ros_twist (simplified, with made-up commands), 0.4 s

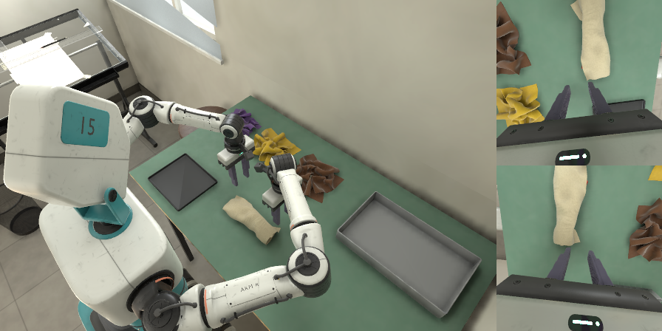R 494 -148 102, 0 0 -100, 100 1 0, 43. L 502 72 102, 0 0 -100, -100 0 0, 45. Base. Camera 82 -532 1025, 40 52 -76, 74 -67 -7

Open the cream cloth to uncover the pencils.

right_twist: {linear: {x: -0.006, y: 0.007, z: -0.036}, angular: {x: 0.00, y: 0.00, z: 0.00}}
right_gripper: {position: 0.037}
left_twist: {linear: {x: -0.026, y: 0.001, z: -0.038}, angular: {x: 0.00, y: 0.00, z: 0.00}}
left_gripper: {position: 0.042}
cmd_vel: {linear: {x: 0.000, y: 0.000}, angular: {z: 0.000}}
